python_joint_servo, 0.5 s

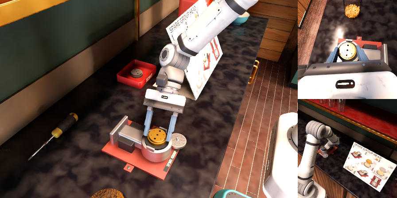R joints -12 28 117 59 53 45, 487 243 1007, -13 67 -73, 98 19 0, 55. Torso joints 548. Base. Camera 319 640 1506, 34 -68 -65, -88 -47 2
arm.servo_j([-0.202, 0.492, 2.042, 1.034, 0.921, 0.792])
arm.gripper.move(0.055)
torso.move(0.548)
base.move(0.000, 0.000, 0.000)

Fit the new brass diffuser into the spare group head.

arm.servo_j([-0.202, 0.496, 2.043, 1.038, 0.919, 0.786])
arm.gripper.move(0.066)
